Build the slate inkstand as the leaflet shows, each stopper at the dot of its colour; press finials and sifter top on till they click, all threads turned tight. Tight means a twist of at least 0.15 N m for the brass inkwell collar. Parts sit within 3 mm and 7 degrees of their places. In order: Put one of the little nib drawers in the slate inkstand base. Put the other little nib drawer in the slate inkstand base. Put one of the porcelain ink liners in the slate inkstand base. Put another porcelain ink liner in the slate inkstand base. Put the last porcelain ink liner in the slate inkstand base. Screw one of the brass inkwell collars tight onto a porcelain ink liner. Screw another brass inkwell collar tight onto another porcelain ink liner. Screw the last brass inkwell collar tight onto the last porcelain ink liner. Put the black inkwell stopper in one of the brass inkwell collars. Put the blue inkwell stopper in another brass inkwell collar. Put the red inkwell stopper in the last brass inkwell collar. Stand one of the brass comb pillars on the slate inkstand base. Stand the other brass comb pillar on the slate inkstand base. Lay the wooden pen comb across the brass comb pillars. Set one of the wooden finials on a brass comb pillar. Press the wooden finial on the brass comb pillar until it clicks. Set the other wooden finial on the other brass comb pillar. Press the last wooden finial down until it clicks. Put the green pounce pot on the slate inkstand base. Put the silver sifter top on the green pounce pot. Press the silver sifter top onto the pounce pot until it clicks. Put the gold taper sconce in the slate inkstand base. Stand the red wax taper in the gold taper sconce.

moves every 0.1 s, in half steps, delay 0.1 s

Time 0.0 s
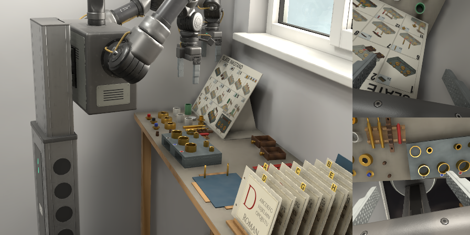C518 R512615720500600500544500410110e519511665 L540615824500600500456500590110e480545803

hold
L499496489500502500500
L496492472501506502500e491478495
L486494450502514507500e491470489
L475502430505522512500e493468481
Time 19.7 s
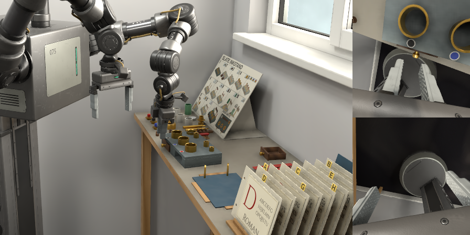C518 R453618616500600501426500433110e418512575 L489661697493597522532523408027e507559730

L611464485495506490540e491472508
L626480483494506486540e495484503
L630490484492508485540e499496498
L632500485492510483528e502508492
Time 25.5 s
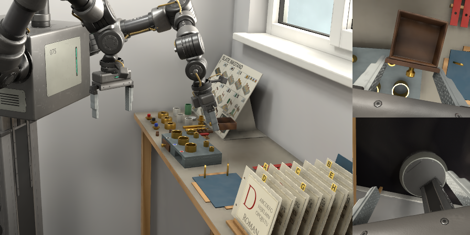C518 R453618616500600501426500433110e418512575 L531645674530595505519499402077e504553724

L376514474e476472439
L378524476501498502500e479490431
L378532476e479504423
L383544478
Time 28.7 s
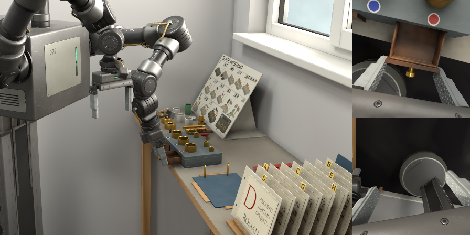C518 R453618616500600501426500433110e418512575 L490675666528596509532500405077e499569695

L535500510e507494519
L536500513
L534500512
L532500512
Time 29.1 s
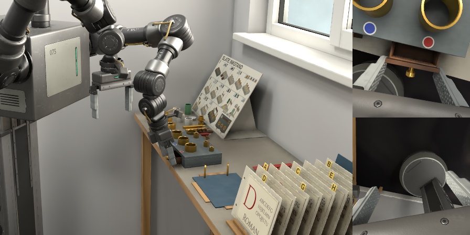C518 R453618616500600501426500433110e418513575 L498675668528596510534500406077e501568699

L524500509
L519500506
L510500503
L504500501501500498500
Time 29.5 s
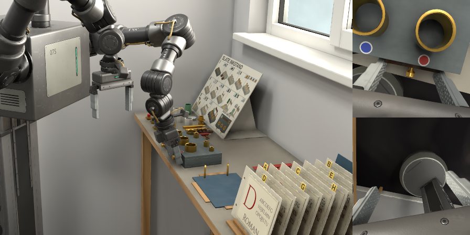C518 R453618616500600501426500433110e418513575 L502675670527596510534500406077e503568703

hold
hold
L504500501500498500515
hold
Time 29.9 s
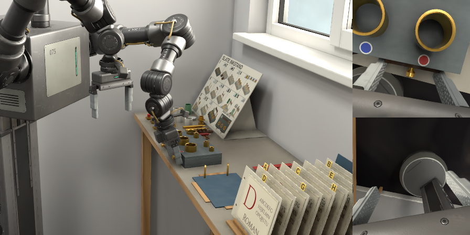C518 R453618616500600501426500433110e418513575 L502675670528596510534500406077e503568703

hold
hold
L503498503
L499484502
L496468499
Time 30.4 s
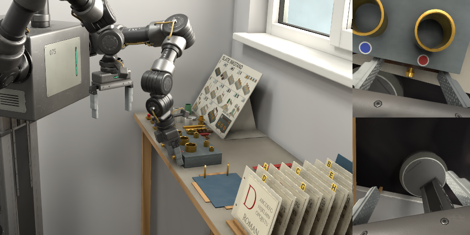C518 R453618616500600501426500433110e418513575 L502675670527596510534500406092e503568703

L490452497499500502500
L488442497498500508500
L490430497494500519500
L496426499490500528500e507448575
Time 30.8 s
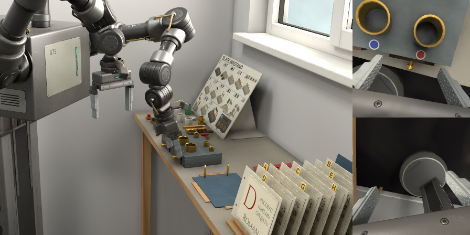C518 R453618616500600501426500433110e418513575 L501666669525596509534500406092e502561706

L500430500488500532500e506454579
L502438501490500528500
L502454501492500521500
L500466500496500513500
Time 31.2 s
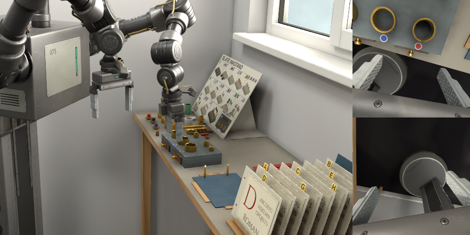C518 R453618616500600500426500433110e418513575 L500652669506600502534500406092e503552720

L500482500
hold
hold
hold
R500494500e501492504 L500494500e500494500
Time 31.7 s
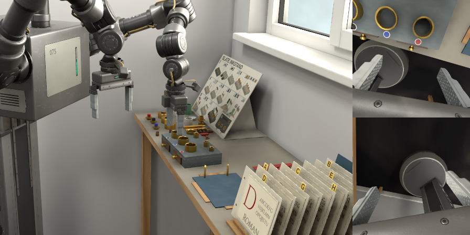C518 R453618616500600501426500433110e418513575 L500648669500600500534500406092e503550724

R500484500e501482504 L500484500e500484500
R500472500e501470502 L500472500e500472500
R499462502e502462501 L498464499e500462500
R500454500e499454502 L498454499e499454502
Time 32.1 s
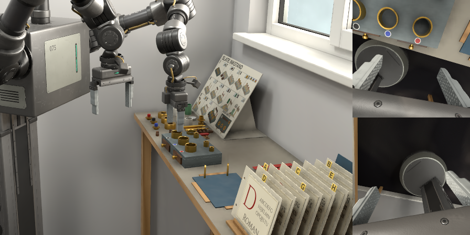C518 R453614616500600500426500433110e418509576 L501644669500600500534500406092e503547724

R500446500e494450500 L500444500e497448503
R498446499e494452500 L500444500e497448503
R498452501e498456499 L500452500e499454502
R500456500e502456501 L500458500e500456500
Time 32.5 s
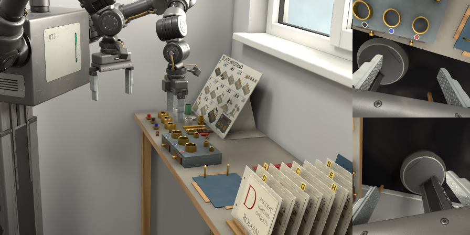C518 R453603616500600500426500433110e417499576 L500633669500600500534500406092e502537724

R500456500e502456501 L500458500e500456500
R500456500e502456501 L500456500e499454502
R500454500e502456501 L500454500e499454502
R500454500e502456501 L500454500e499454502
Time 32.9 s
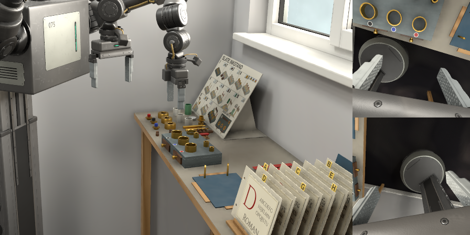C518 R453594616500600501426500433110e417490576 L500624669500600500534500406092e502528724

R500454500e500454500 L500454500e499454502
R500456500e501456502 L500454500e499456502
R500456500e501456502 L500454500e499456502
R500456500e502456501 L500456500e500456500
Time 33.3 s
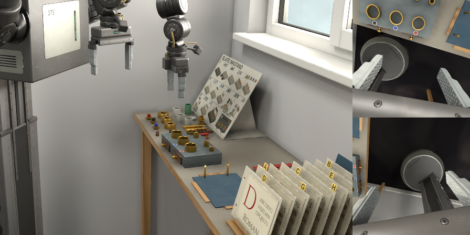C518 R453584616500600500426500433110e417481576 L500614669500600500534500406092e502518724

R500456500e502456501 L500458500e500456500
R498456499e502456501 L498456499e500456500
R498454499e500456500 L498454499e499454502
R500454500e500456500 L500454500e499454502
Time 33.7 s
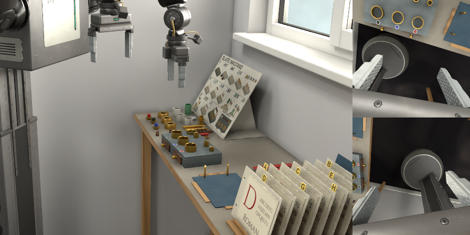C518 R453575616500600500426500433110e417471576 L500605669500600500534500406092e503509724

R500458500e504458501 L500460500e499458502
R499468502e510462503 L500468500e502464499
R500476500e510470503 L500476500e502472499
Re506486502 Le502486501
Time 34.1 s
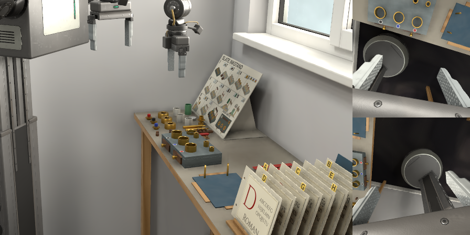C518 R453567616500600500426500433110e417463576 L500597669500600500534500406092e503500724

hold
hold
hold
hold
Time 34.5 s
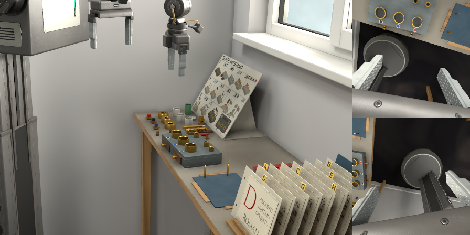C518 R453567616500600500426500433110e418461576 L500597669500600500534500406092e503499724

hold
B504500495
B511500485
B521499472
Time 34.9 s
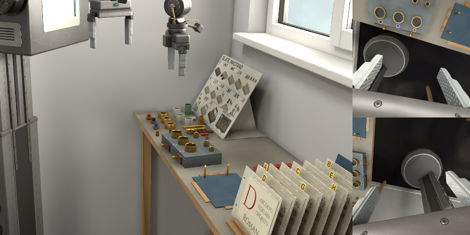C518 R453566616500600500426500433110e418461575 L501596668500600500533500406092e503499723

L504502493 B531499460
B540498450
R505502491 B547498441
R502502494500502500500 B554497431
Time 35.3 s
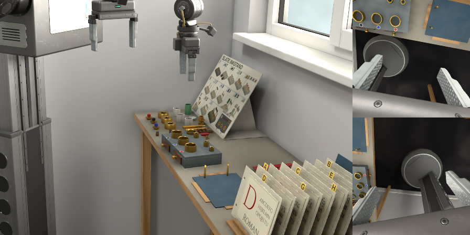C518 R457566601500600500418500443110e417461567 L511596647500600500521500402092e518499705

R499500498 B559496425
L499498496 B562496421
R497500495 L498500493500500500500 B562495421
B564495419
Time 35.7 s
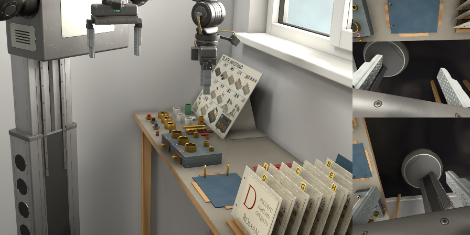C518 R460567574500600500407500463110e413461550 L523596608500600500500500400092e541499664

B562495421
B558496428
B553496433
L498496506 B548497440
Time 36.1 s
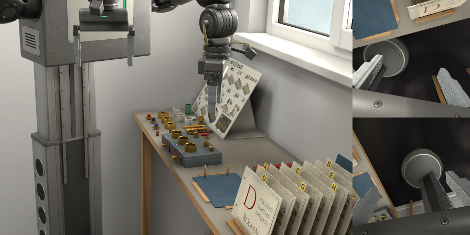C518 R456567546500600500401500485110e405461533 L525597564500600500477500403092e555499615

B541498449
B532498460
R501498504 B523499471
B513499484
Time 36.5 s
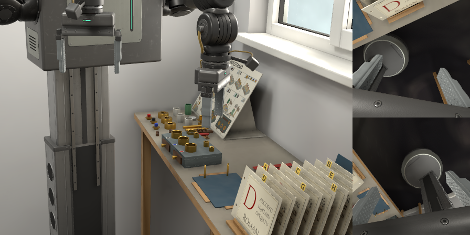C518 R450567529500600500400500499110e398461523 L521597538500600500464500407092e559499581

R502496509 L501496511 B505499496
B500499504
B499499511
L499500502 B499499519
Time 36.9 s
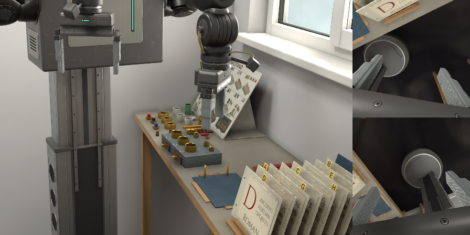C518 R451566528500600500400500499110e398461521 L522596537500600500463500407092e560499575

B500499526
R501502496500498500500 L501502496 B500499533
R502502499 B500499540
R503500503 B500499547
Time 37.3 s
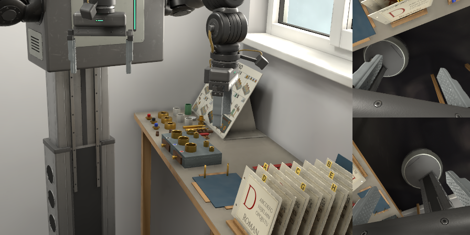C518 R459567529501600500400501490110e405461519 L529597543500600500471500404092e563499584

B500499552
L501498504 B500499558
L501500502500498500500 B500499563
B501499568
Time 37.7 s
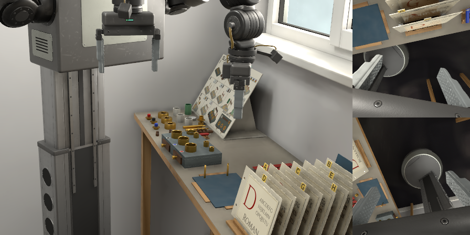C518 R474567535500600500403500475110e422461516 L541596560500600500486500401092e568499604

B501499572
B500499577
R501498502 B500499580
B501499582
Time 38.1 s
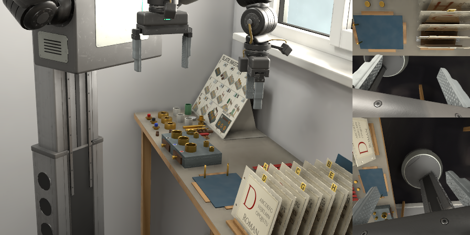C518 R493567545500600500411500455110e445461515 L553597583500600500509500400092e570499632

B501499585
B500499587
L500500500 B500499589
B501499588
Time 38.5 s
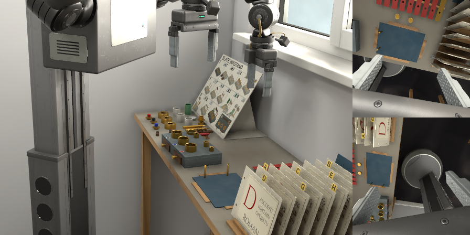C518 R512567561500600500425500434110e472461521 L560597614500600500533500406092e565499664

B501499589
B501499589
B501499587
B501499584
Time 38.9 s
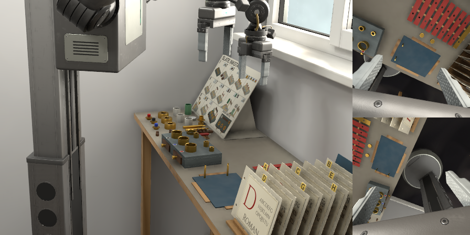C518 R526567583500600500444500417110e498461534 L560597646500600500556500417092e551499696

R498500499 B501499584
B501498580
B501498576
B501498572
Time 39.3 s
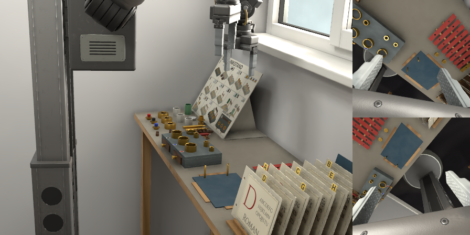C518 R534567606500600500465500406110e519461552 L552597675500600500574500432092e532499722

B502498568
B502498563
B501498559
R501500498 L501500498 B501498554
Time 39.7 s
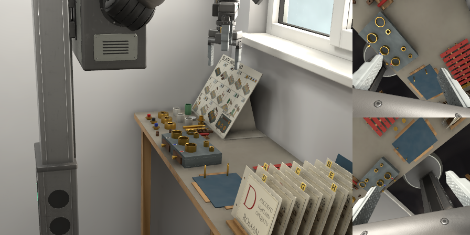C518 R537567625500600500484500401110e533461569 L541597696500600500585500448092e512499739

B501498546
B501498539
B501498533
R501500496 L501498496 B501498526
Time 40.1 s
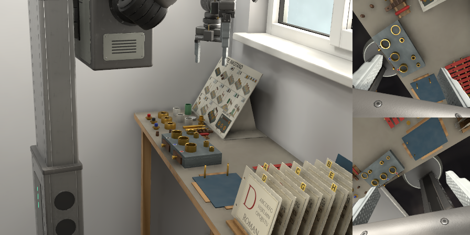C518 R536567639500600500497500400110e540461584 L531597710500600500591500459092e495499749

R501500496 B501498520
B500498513
L501500498500502500500 B500498506
hold
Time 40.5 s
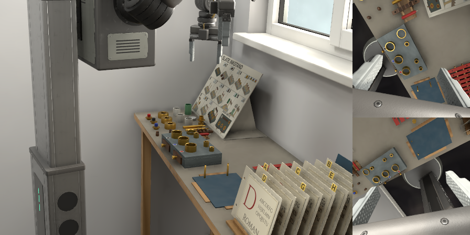C518 R536567644500600500502500400110e543461590 L527596714500600500593500464092e488499752

L501500498
hold
hold
R500500500
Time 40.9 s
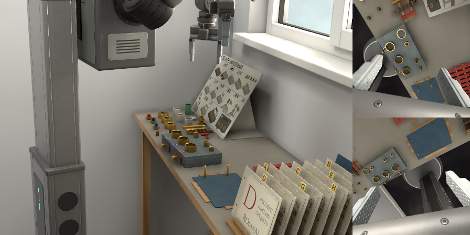C518 R536567643500600500502500400110e543461590 L527596714500600500593500463092e488499752

hold
hold
hold
hold
L495510515500502500500 B500500500
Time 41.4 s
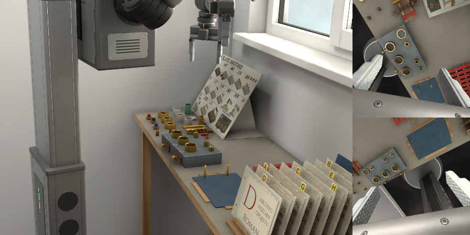C518 R536567643500600500502500400110e543461590 L527596714500600500593500463092e488499752

L491524537500504500460
L484540562500508500460
L480552582500512500460
L476562595500518500462
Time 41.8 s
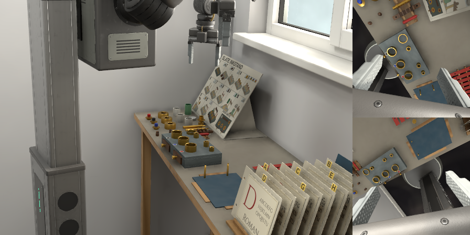C518 R536567643500600501502501400110e543461590 L526601720500600500592500461087e485502757

L474566603500522500500e457542554
L474566603500524500500e453550555
L474566603501524498500e451558552
L476566603501526498500e447568551
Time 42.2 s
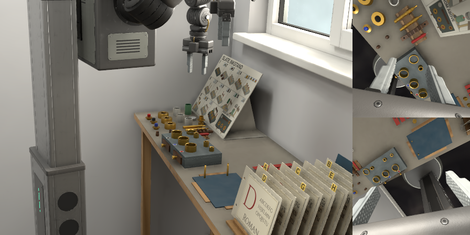C518 R536567643500600500502500400110e543461590 L521614741500600500585500448049e477511768

L475564605500528500500e450562543
L473566605502528501500e451564538
L474566603502528499500e461556526
L474566601501528498500e465556519
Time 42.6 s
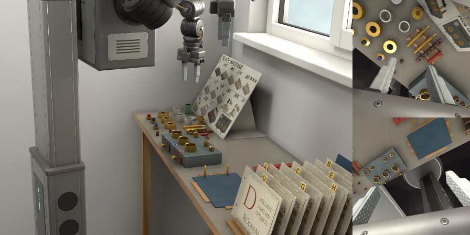C518 R536566643500600501502501400110e543461590 L515628762500600500574500432049e466525777

L476566601501528498500e470556518
L474566603500526500500
L476566603502526501500e489552501
L476568601502524499500e494560498
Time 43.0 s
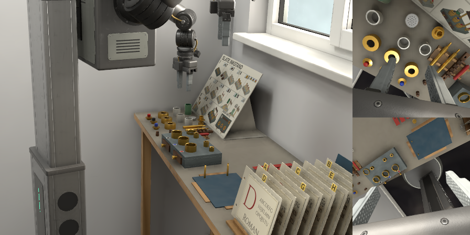C518 R536566643500600501502501400110e543460590 L510642783500600499559500420049e460536780

L478564596501520498500e502562492
L482556582501516498500e510562486
L485550566500512500500
L492540541
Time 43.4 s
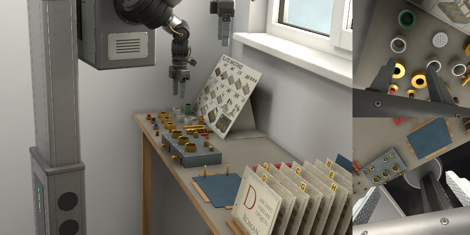C518 R536567643500600500502500400110e543461590 L505655803500600499547500412049e461548779

L496530522502504499500
L500516506502502499500
L499506502
hold
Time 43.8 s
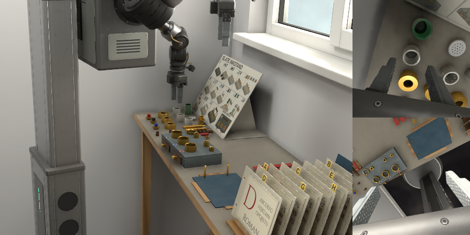C518 R536567643500600500502500400110e543461590 L503662809500600500544500410049e464555775

hold
L502510499
L502520499
L501532498
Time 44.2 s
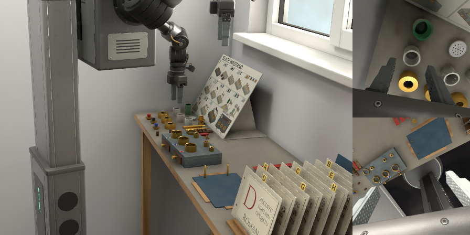C518 R536567643500600500502500400110e543461590 L503662809500600500544500410049e464556775

L500534500
L500534500
L502528501
L500520500
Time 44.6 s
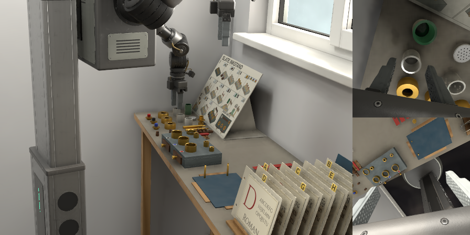C518 R536567643500600500502500400110e543461590 L504669809500600500544500410049e467563771

L500510500
L500504500
hold
hold
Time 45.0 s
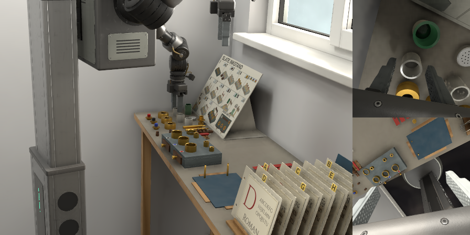C518 R536567643500600500502500400110e543461590 L504672809500600500544500410049e469566769

L500500500500498500475
hold
L500500500500500500500
hold
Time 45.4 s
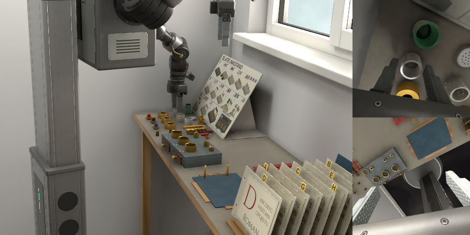C518 R536567643500600500502500400110e543461590 L504672809500600500545500411035e469566768

hold
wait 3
L499484496
L500466487
L498454464
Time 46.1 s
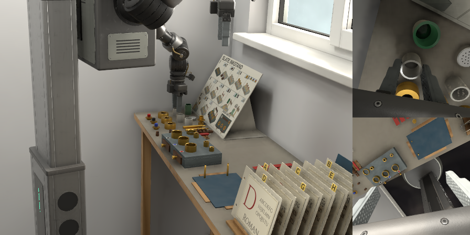C518 R536567643500600500502500400110e543461590 L504671809500600500544500410033e468565769

L498454435
L499454406500504500500
L498458387
L499464377498504501500
